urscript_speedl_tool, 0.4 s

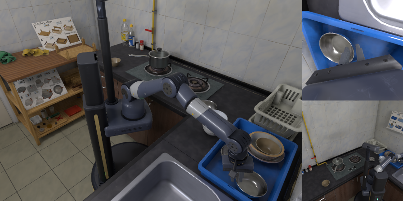R 381 756 481, 22 97 -5, -95 23 22, 22. Base. Camera 818, 1 59 81, 100 -2 0

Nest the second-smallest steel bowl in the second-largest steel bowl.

speedl(in_tool([0.002, 0.000, 0.001, 0.00, -0.01, -0.02]), a=5)
rq_move(255)
set_base([0.000, 0.000, 0.000])
